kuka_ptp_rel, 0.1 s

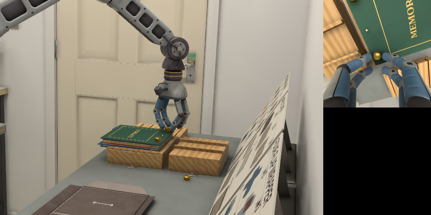R joints 56 52 77 0 51 -127, 637 -558 916, 0 0 -100, 32 95 0, 22, tips 18 -19 146, 18 19 147, -18 19 147, -18 -19 147. Torso joints 461. Camera -889 -939 1304, 94 26 -21, 27 -96 4

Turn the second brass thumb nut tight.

PTP_REL {A1 -0.18, A2 -0.18, A3 0.62, A4 -0.07, A5 -0.34, A6 -11.70}
GRIP(22.4)
